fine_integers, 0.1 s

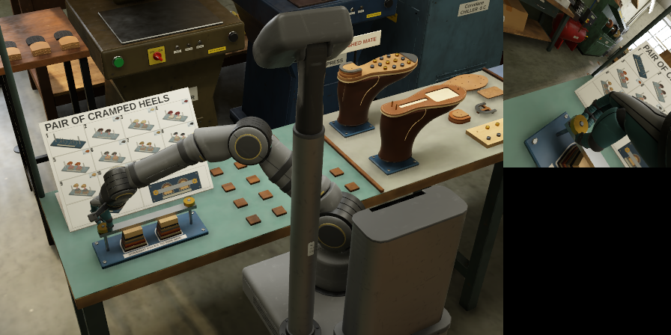R 432 443 94, 0 0 -100, 97 24 0, 18, tips 8 23 104, 18 56 105, 4 51 104. Base. Camera -814 614 1133, 74 -34 -59, -43 -90 -2
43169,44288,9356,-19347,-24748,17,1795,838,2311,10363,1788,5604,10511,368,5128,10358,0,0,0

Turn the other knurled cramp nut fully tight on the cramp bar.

43060,44501,9480,-18917,-25088,29,475,838,2211,10363,1788,5704,10511,368,5228,10358,1,12,2
